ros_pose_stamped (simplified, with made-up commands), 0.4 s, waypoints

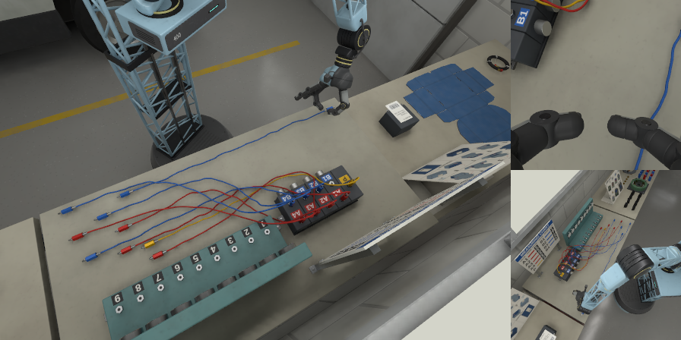R 715 144 136, 14 -48 -87, -94 20 -26, 23, tips 0 -24 158, 30 125 157, 0 22 160, -30 125 157. Base. Camera 796 -588 907, -19 40 -89, 84 54 6
pose: {position: {x: 0.7152, y: 0.1442, z: 0.1356}, orientation: {x: 0.584, y: -0.770, z: 0.240, w: 0.093}}
gripper: {position: 0.0229}
thumb: {thumb_x: 0.0000, thumb_y: -0.0243, thumb_z: 0.1581}
index: {index_x: 0.0303, index_y: 0.1245, index_z: 0.1569}
middle: {middle_x: 0.0000, middle_y: 0.0219, middle_z: 0.1603}
ring: {ring_x: -0.0303, ring_y: 0.1247, ring_z: 0.1568}
base: {forward: 0.0000, left: 0.0000, turn_left: 0.000}

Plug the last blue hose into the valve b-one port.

pose: {position: {x: 0.7104, y: 0.2202, z: 0.1238}, orientation: {x: 0.518, y: -0.854, z: 0.042, w: 0.022}}
thumb: {thumb_x: 0.0000, thumb_y: -0.0250, thumb_z: 0.1587}
index: {index_x: 0.0303, index_y: 0.1244, index_z: 0.1571}
middle: {middle_x: 0.0000, middle_y: 0.0222, middle_z: 0.1603}
ring: {ring_x: -0.0303, ring_y: 0.1254, ring_z: 0.1561}
